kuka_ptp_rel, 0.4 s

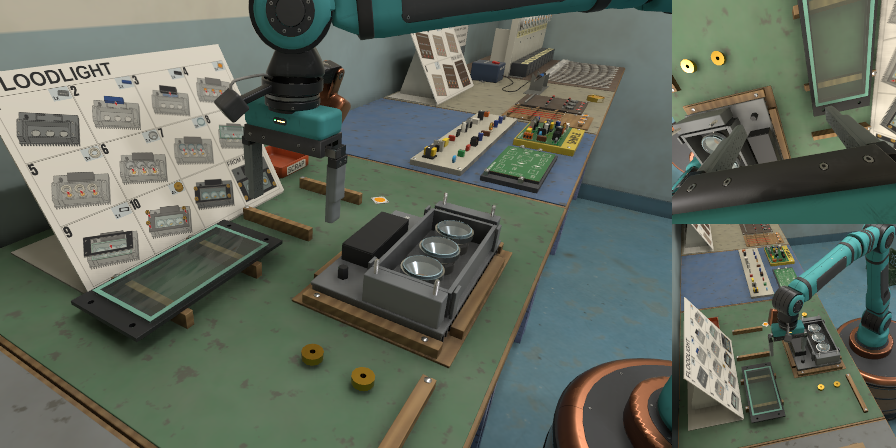R joints -51 15 84 0 80 124, 530 589 132, 0 0 -100, 95 30 0, 110. Camera 86 911 388, 66 -59 -47, -65 -76 4

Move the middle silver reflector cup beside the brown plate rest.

PTP_REL {A1 0.15, A2 -10.03, A3 12.46, A4 0.00, A5 -2.36, A6 -0.15}
